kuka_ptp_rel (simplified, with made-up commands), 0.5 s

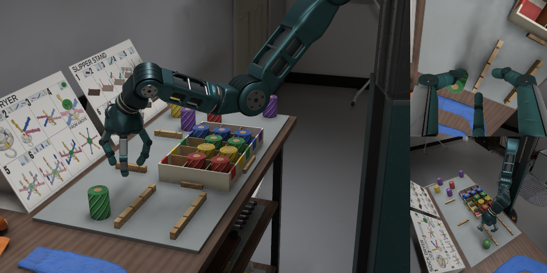R joints -25 35 79 -31 -84 -136, 591 164 131, 4 -3 -100, -91 42 -5, 59, tips 0 -38 152, 33 19 152, -33 19 152. Torso joints 688. Base. Camera 341 1418 729, 4 -92 -39, -100 -3 -2

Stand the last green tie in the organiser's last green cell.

PTP_REL {A1 -2.10, A2 14.57, A3 -31.31, A4 -4.03, A5 14.25, A6 10.71}
